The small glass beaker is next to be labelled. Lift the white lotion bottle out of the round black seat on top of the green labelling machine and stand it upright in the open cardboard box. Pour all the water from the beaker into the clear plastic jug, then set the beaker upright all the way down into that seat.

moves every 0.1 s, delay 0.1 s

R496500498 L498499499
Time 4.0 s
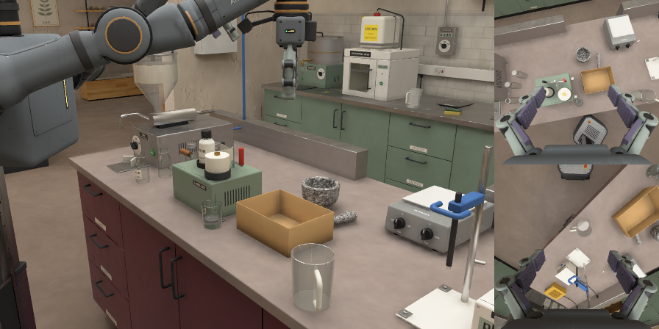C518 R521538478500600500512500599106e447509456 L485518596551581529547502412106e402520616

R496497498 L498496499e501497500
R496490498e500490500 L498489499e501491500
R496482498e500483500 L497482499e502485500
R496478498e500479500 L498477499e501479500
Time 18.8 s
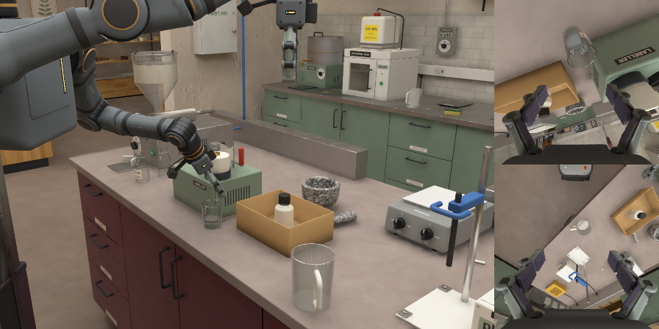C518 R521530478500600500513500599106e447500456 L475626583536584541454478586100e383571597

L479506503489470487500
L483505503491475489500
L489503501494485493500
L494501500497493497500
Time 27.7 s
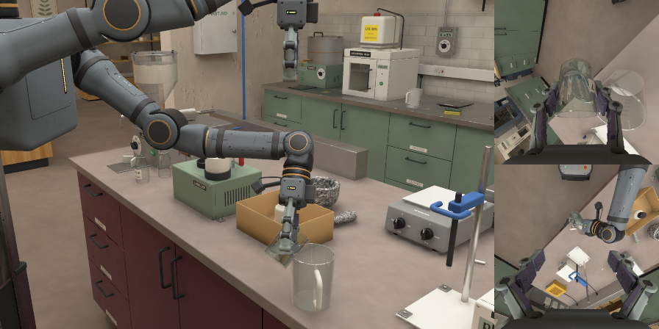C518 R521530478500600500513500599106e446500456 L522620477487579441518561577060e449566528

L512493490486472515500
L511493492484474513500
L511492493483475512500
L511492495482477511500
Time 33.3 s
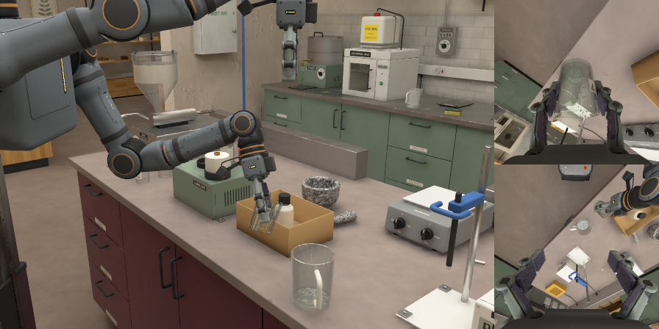C518 R521530478500600500513500599106e446500456 L510618515524590464517532593060e419591545

L483489564506463497500
L483488563505463497500
L484487561505463498500
L486487558505463498500
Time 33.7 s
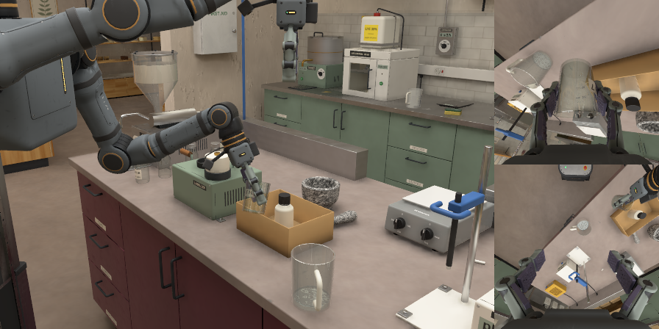C518 R521530478500600500513500599106e446500456 L505614537539591484477526594060e408591563

L487486556505463499500
L489484556505462500500
L492481558505462500500
L496476563505463499500
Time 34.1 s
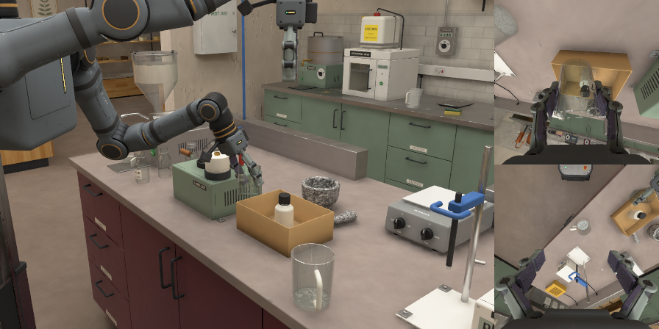C518 R521530478500600500513500599106e446500456 L501610557542590507439522576060e404586578

L501471568505465499500
L505467571505467498500
L507466572504470499500
L504467573504472499500
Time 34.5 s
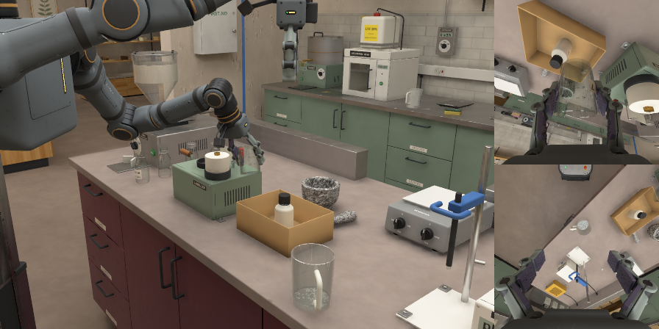C518 R521530478500600500513500599106e447500456 L501601580535589529413520545060e409575592

L498469573504472501500
L486474573504471503500
L474480572504470506500
L461489568504469509500
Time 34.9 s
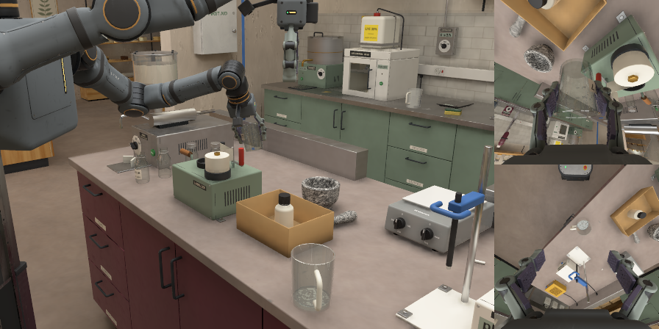C518 R521530478500600500513500599106e447500456 L502591606522588542402518513060e413560603

L451498563504468511500
L443508556504467512500
L438516550504466512500
L438526542503466510500
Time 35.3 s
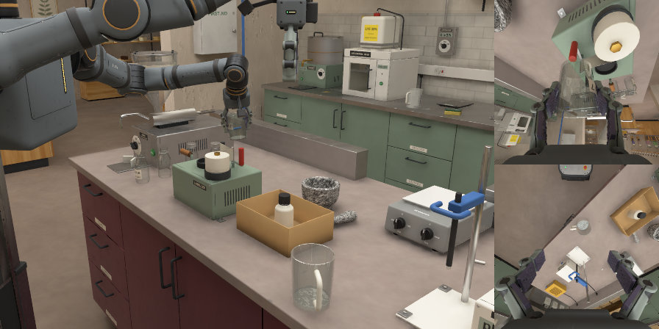C518 R521530478500600500513500599106e447500456 L488590629494587549403506476060e410547610

L441534535502466508500
L451540525502470504500
L462541516501475501500
L474535508501482499500
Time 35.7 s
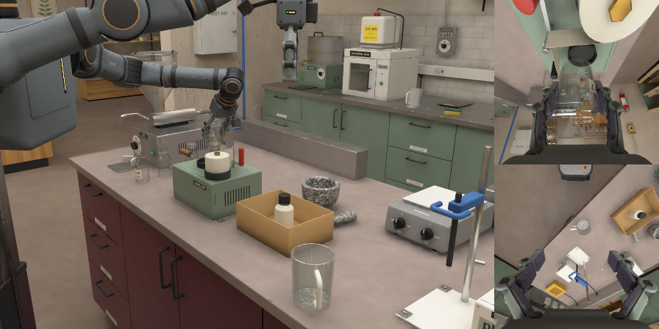C518 R521530478500600500513500599106e447500455 L469600643466584543420499440060e407543612

L483526503500487498500
L491513500
hold
hold
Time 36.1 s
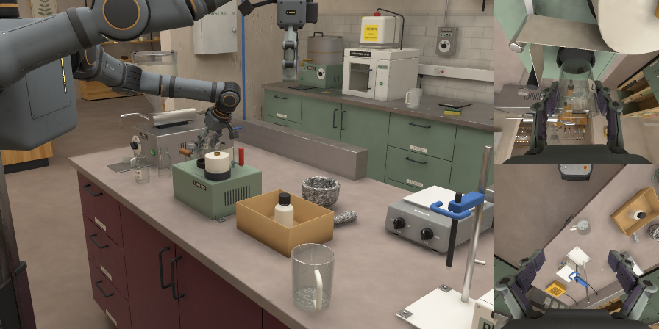C518 R521530478500600500513500599106e447500455 L462611645460584537433500426060e406548611

hold
hold
hold
hold
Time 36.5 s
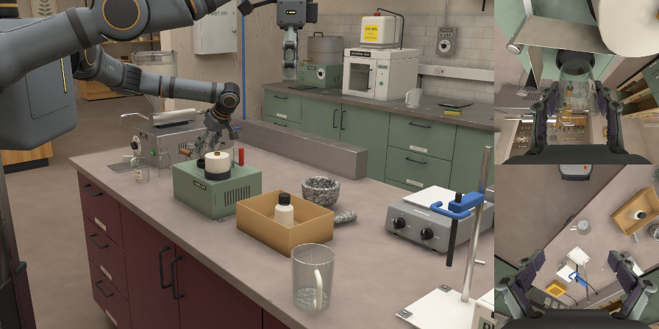C518 R521530478500600500513500599106e447500455 L462611645460584537433500426060e406548611

hold
hold
hold
hold
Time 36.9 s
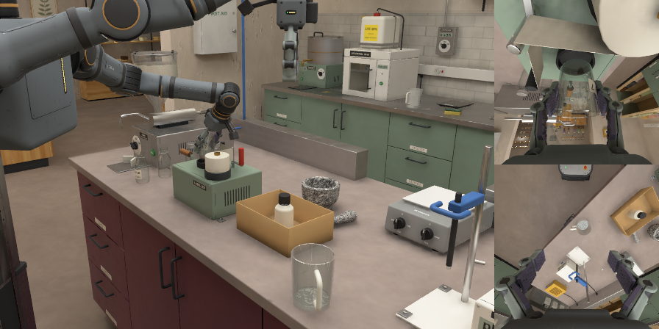C518 R521530478500600500513500599106e447500455 L462611645460584537433500426060e406548611

hold
hold
hold
hold
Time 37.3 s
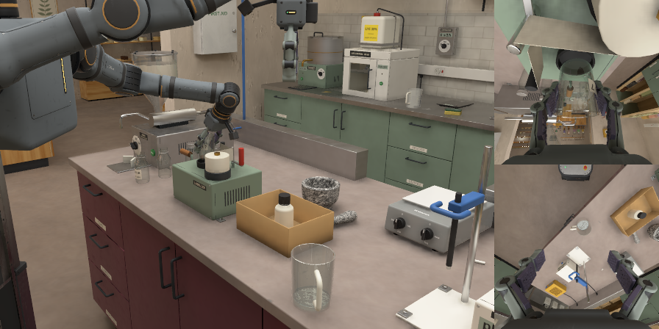C518 R521530478500600500513500599106e447500455 L462611645460584537433500426060e406548611

hold
hold
hold
hold
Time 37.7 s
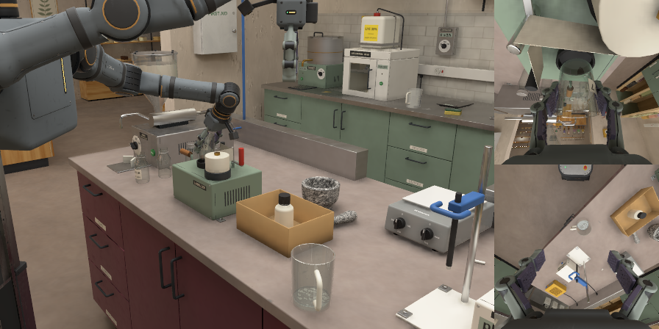C518 R521530478500600500513500599106e447500455 L462611645460584537433500426060e406548611

hold
hold
hold
hold
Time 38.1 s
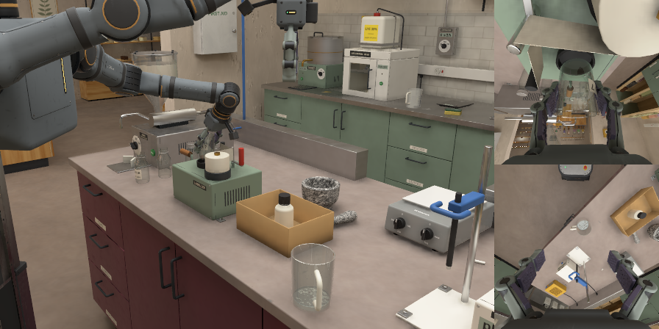C518 R521530478500600500513500599106e447500455 L462611645460584537433500426060e406548611

hold
hold
hold
hold
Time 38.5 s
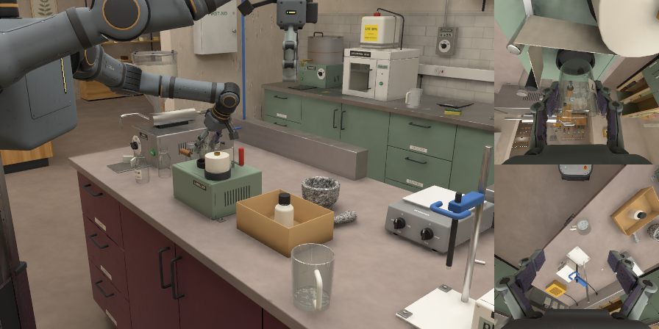C518 R521530478500600500513500599106e447500455 L462611645460584537433500426060e406548611

hold
hold
hold
hold
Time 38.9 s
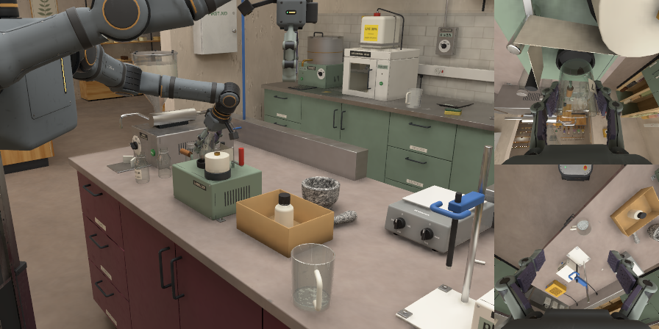C518 R521530478500600500513500599106e447500455 L462611645460584537433500426060e406548611

hold
hold
hold
hold
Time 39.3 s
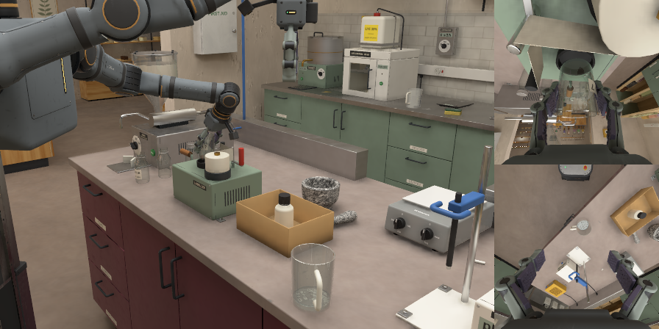C518 R521530478500600500513500599106e447500455 L462611645460584537433500426060e406548611

hold
hold
hold
hold
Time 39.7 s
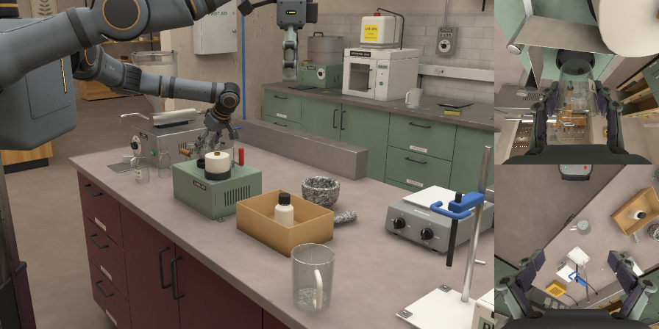C518 R521530478500600500513500599106e447500455 L462611645460584537433500426060e406548611

hold
hold
hold
hold
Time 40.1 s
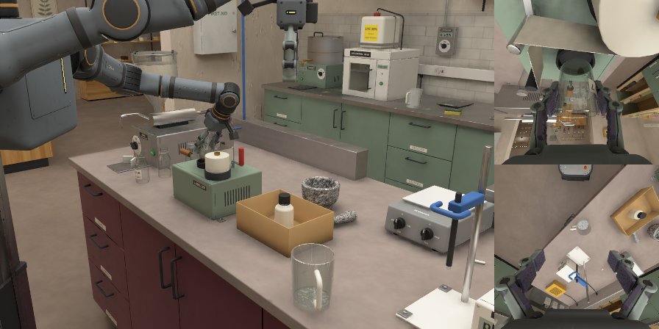C518 R521530478500600500513500599106e447500455 L462611645460584537433500426060e406548611

hold
hold
hold
hold
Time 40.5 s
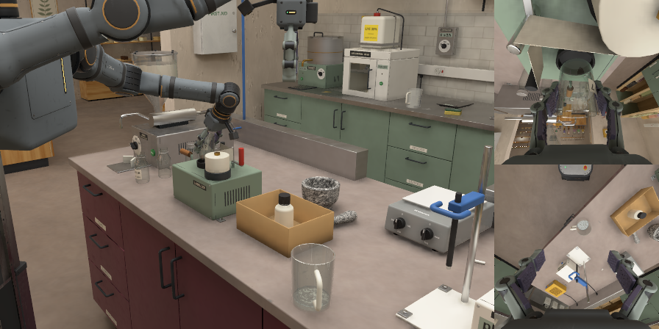C518 R521530478500600500513500599106e447500455 L462611645460584537433500426060e406548611

hold
hold
hold
hold
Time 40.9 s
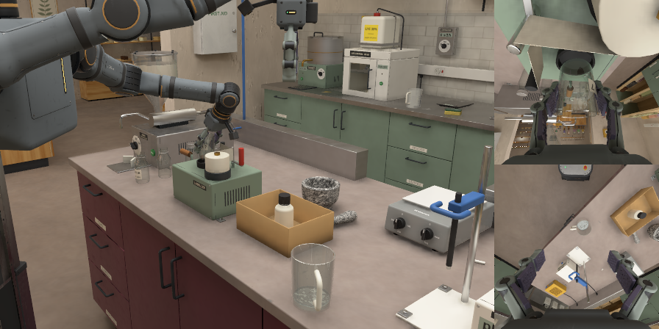C518 R521530478500600500513500599106e447500455 L462611645460584537433500426060e406548611

hold
hold
hold
hold
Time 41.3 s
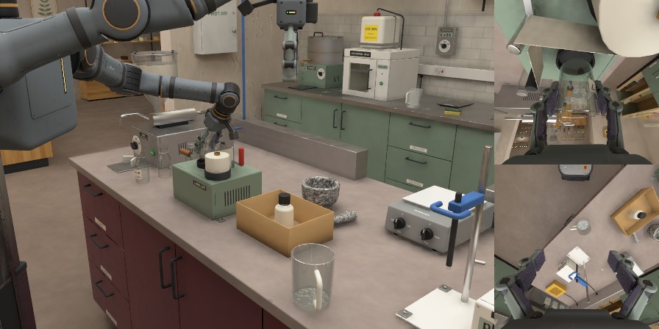C518 R521530478500600500513500599106e447500455 L462611645460584537433500426060e406548611

hold
hold
hold
hold
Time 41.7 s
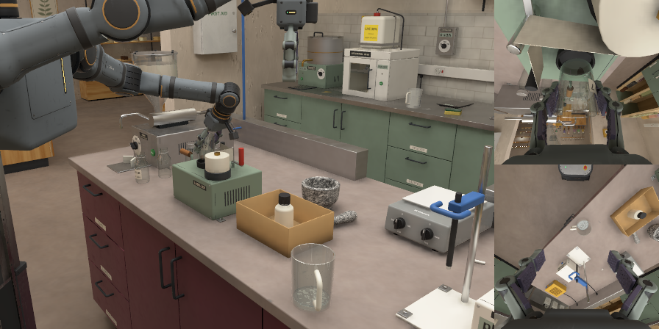C518 R521530478500600500513500599106e447500455 L462611645460584537433500426060e406548611

hold
hold
hold
hold
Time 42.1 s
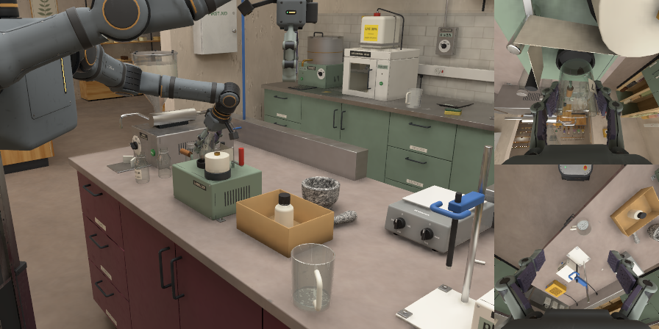C518 R521530478500600500513500599106e447500455 L462611645460584537433500426060e406548611

hold
hold
hold
hold
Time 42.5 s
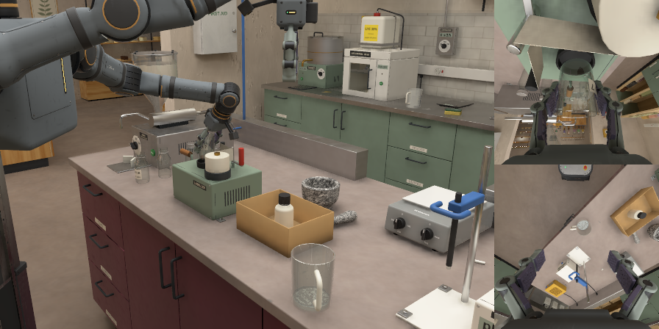C518 R521530478500600500513500599106e447500455 L462611645460584537433500426060e406548611

hold
hold
hold
hold
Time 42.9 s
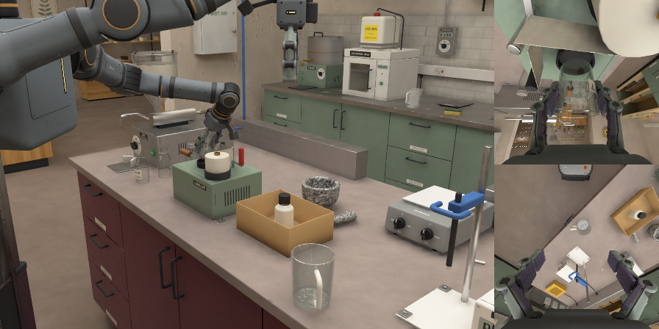C518 R521530478500600500513500599106e447500455 L462611645460584537433500426060e406548611

L498501499
L498503499
L499505499
L499505498
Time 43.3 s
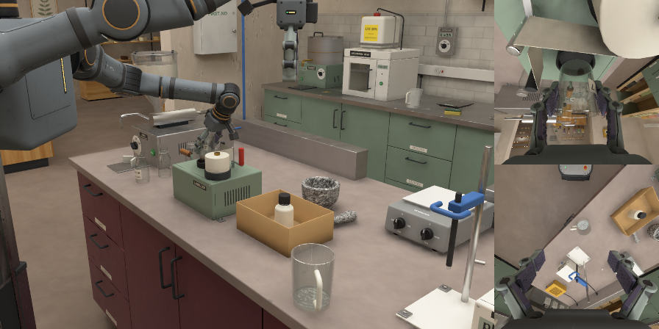C518 R521530478500600500513500599106e447500455 L462612645460584537433500426060e406549611

L498505498
L498505498
L498505499
L498505499
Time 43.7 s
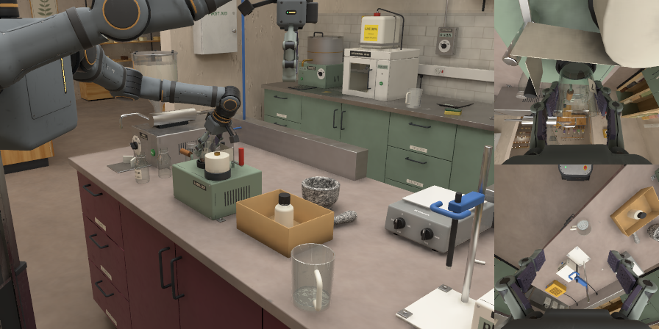C518 R521530478500600500513500599106e447500455 L463615645460584537433500426060e406552609

L498505499
L498506499
L498505499
L497505499
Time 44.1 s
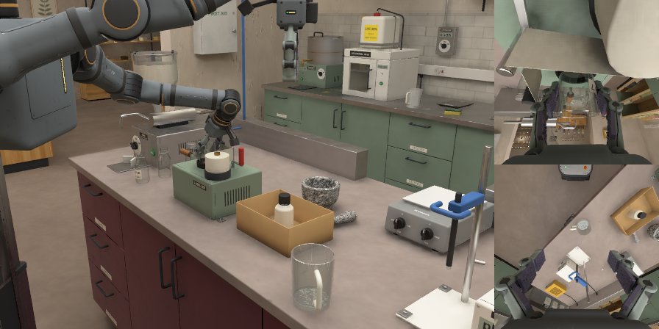C518 R521530478500600500513500599106e447500455 L463617645460584536433500426060e407554608

L497504498
L498498499
hold
L498498499
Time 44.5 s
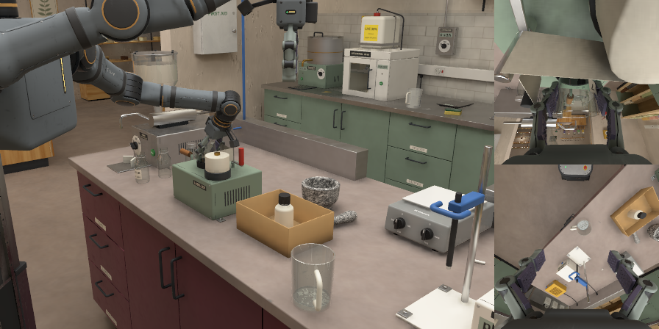C518 R521530478500600500513500599106e447500455 L463618645460584536433500426060e407555607

L498498499
hold
hold
hold
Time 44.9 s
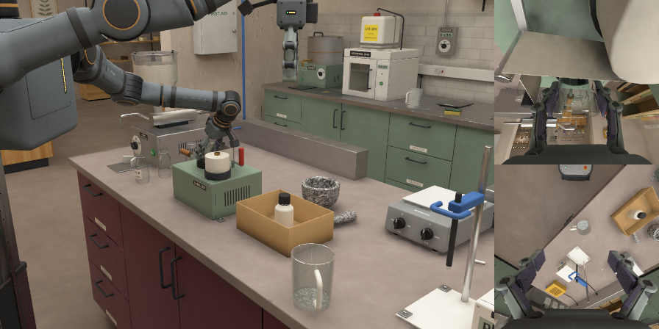C518 R521530478500600500513500599106e447500456 L463618645460584536433500426060e407555608

hold
hold
hold
hold
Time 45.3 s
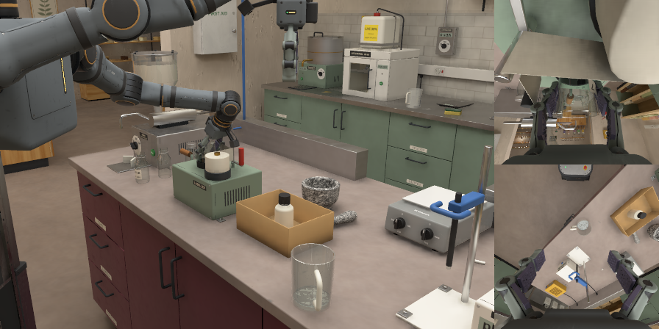C518 R521530478500600500513500599106e447500455 L463618645460584537433500426060e407555608

hold
hold
hold
L498498499500500500510
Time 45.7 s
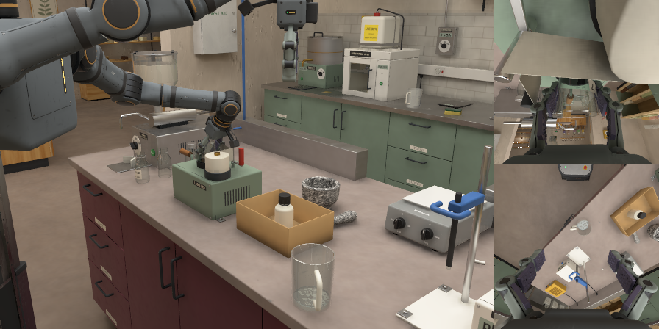C518 R521530478500600500513500599106e447500455 L463618645460584537433500426060e407555608

hold
hold
hold
hold
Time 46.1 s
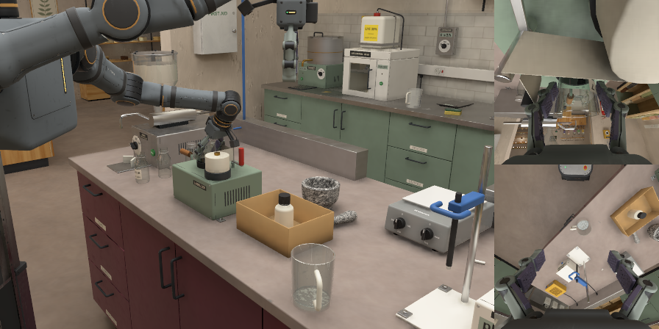C518 R521530478500600500513500599106e447500455 L463618645460584536433500426070e407555608

L499494497
L501488495
L504479493
L507471492500501500511
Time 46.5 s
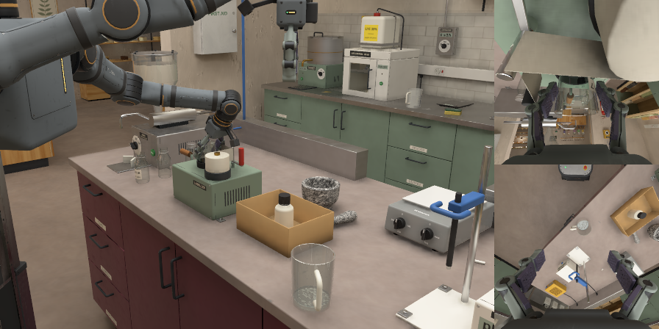C518 R521530478500600500513500599106e447500455 L463617645460584537433500426070e407555608

L509460495500506500500
L511453499500511500530
L515452507500518500500
L519457514500523500500
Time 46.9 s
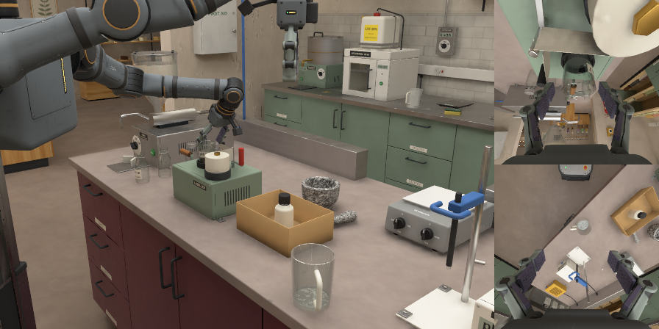C518 R521530478500600500513500599106e447500455 L467605643462584539428500430085e408548610

L521469518500525500500
L519481517500522500500
L512492511500515500500
L505496505
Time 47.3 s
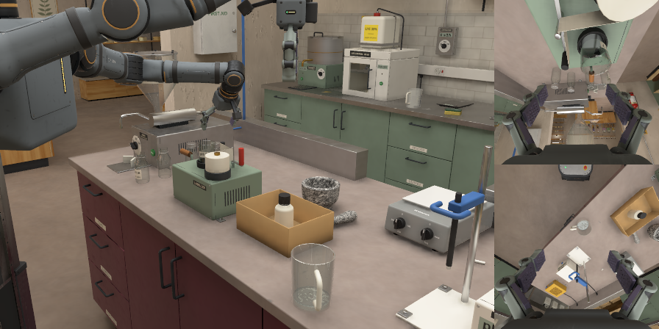C518 R521530478500600500513500599106e447500455 L475593649474584548412500452100e408541613

hold
hold
hold
hold
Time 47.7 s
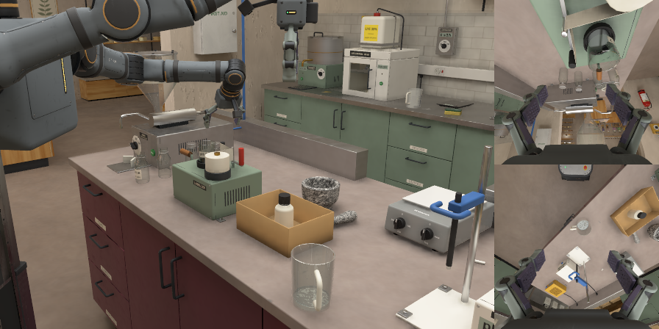C518 R521530478500600500513500599106e447500455 L477593650477584549409499458100e408541613

hold
L496499499
hold
L496499498
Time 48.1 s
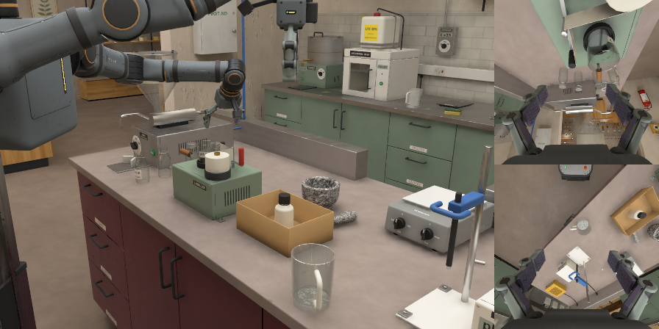C518 R521530478500600500513500599106e447500455 L477593650477584549409500458100e408540613

hold
hold
hold
hold
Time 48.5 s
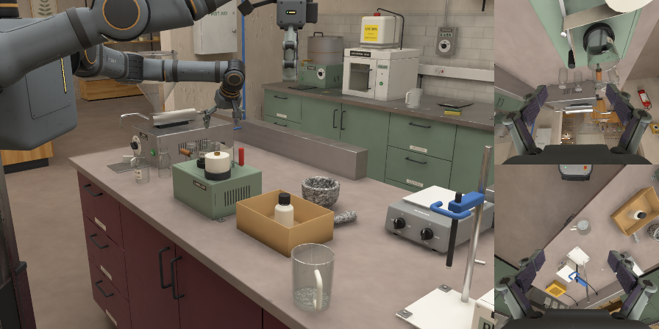C518 R521530478500600500513500599106e447500455 L476593650477584549409500458100e408540613

hold
hold
hold
hold
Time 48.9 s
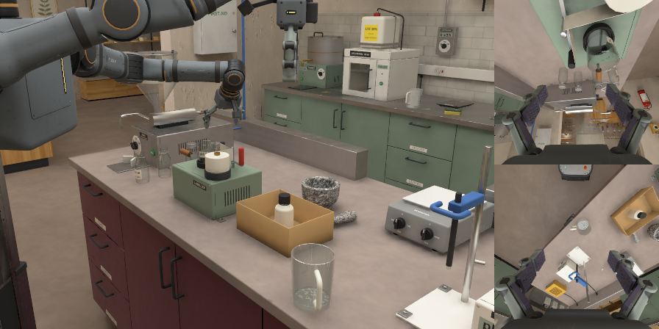C518 R521530478500600500513500599106e447500455 L476593650477584549409500458100e408540613

hold
hold
hold
hold
